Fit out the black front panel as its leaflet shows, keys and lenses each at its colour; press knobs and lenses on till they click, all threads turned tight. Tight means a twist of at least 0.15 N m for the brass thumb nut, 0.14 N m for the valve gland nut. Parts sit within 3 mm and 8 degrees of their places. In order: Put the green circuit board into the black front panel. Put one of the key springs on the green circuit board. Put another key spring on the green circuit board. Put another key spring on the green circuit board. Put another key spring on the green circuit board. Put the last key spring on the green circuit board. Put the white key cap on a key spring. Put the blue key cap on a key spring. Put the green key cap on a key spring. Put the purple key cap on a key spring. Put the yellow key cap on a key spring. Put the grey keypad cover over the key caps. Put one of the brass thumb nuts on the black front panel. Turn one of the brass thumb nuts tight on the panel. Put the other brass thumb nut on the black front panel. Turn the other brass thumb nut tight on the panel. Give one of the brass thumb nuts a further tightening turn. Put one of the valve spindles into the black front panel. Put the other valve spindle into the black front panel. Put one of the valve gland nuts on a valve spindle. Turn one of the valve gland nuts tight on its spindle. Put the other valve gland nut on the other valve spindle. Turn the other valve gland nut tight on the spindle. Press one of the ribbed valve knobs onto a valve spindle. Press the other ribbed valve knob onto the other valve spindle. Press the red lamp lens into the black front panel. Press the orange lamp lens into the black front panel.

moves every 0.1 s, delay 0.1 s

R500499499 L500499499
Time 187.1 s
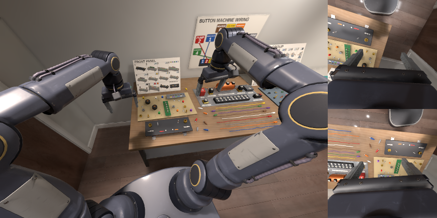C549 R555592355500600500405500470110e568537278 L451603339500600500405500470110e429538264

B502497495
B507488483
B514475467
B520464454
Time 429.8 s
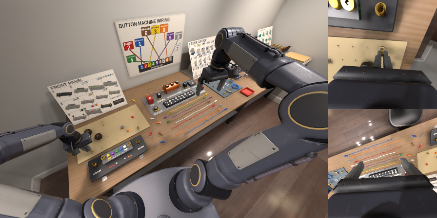C549 R555591355500600500405500470110e568537278 L388660311500600500415500448005e394550251

L519469476
L526483467500500500500
L529494463
L527502465
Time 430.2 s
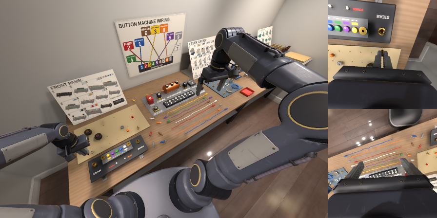C549 R555591356500600500405500470110e568537279 L398652298500600501415500448005e405541239

L518510477
L510515487
L503511495
L501504498
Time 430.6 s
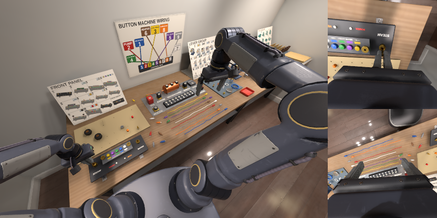C549 R555591356500600500405500470110e568537279 L403656291500600500415500448005e406541237

hold
hold
L500502500
L500504500
L500507499
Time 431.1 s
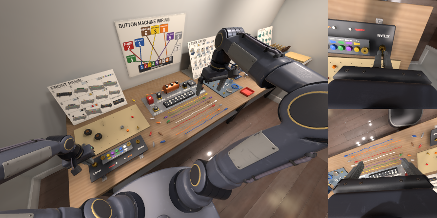C549 R555591356500600500405500470110e568537279 L403657292500600500415500448005e405541239

L500507499
L500505499
hold
hold
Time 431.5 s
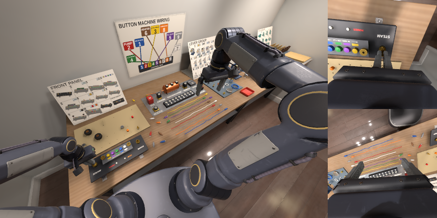C549 R555591356500600500405500470110e568537279 L403660291500600500415500448005e404542240

hold
L500504499
L500508499500500500513
L501507499
L501502499
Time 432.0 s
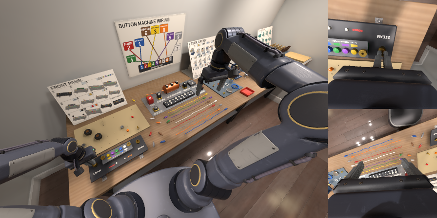C549 R555591356500600500405500470110e568537279 L403662291500600500415500448007e402543242

hold
hold
hold
L500485500
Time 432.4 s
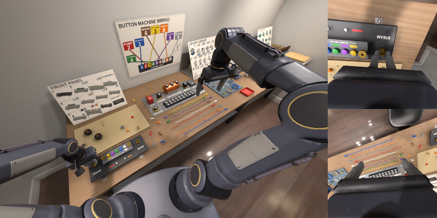C549 R555591356500600500405500470110e568537279 L403662291500600500415500448018e402543242

L503472504500500500506
L514473517
L525483531
L531492540e486510529
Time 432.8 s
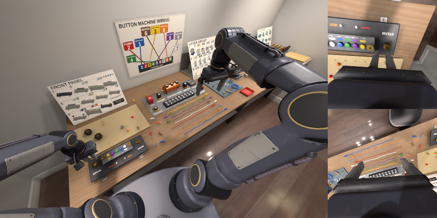C549 R555591356500600500405500470110e568537279 L409652299500600500415500448024e405541241

L533498542e485513537
L534500542e490514542
L535499543e495514544
L533499541
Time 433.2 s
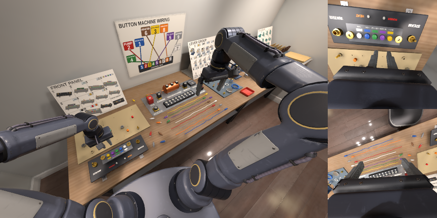C549 R555591356500600500405500470110e568537278 L423652317500600500415500448024e401547258

L534500542
L533500542
L534499543
L534500542
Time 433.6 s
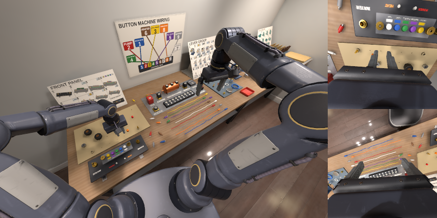C549 R555591355500600500405500470110e568537278 L438652336500600500415500448024e405554277

L533502541
L528511536
L523520529e514524534
L514525518
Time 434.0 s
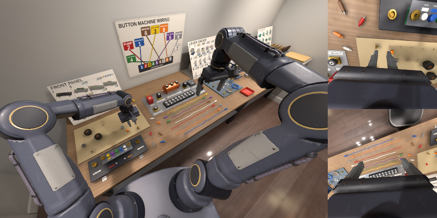C549 R555591355500600500405500470110e568537278 L451657352500600499415499448024e413563293

L506524507
L501515501
hold
hold
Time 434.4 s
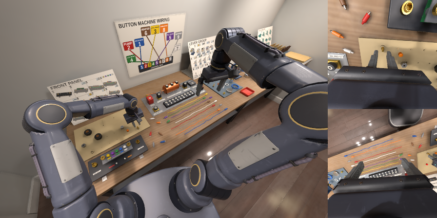C549 R555592355500600500405500470110e568537278 L453664354500600500415500448024e414567297

hold
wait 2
L500507498
L500514497
L500516497
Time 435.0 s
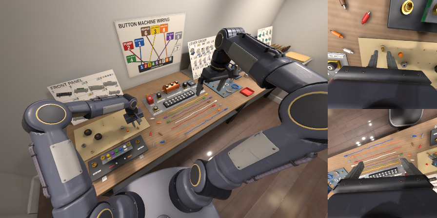C549 R555592355500600500405500470110e568537278 L453666354500600500415500448024e414568298

L500513498
L500507499
hold
hold
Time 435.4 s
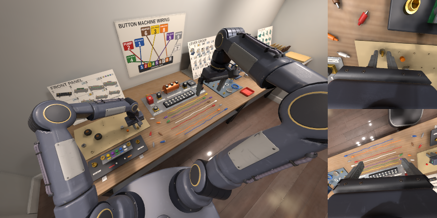C549 R555592355500600500405500470110e568537278 L453670353500600500415500448024e414569300

L499499499500500500476
hold
hold
hold
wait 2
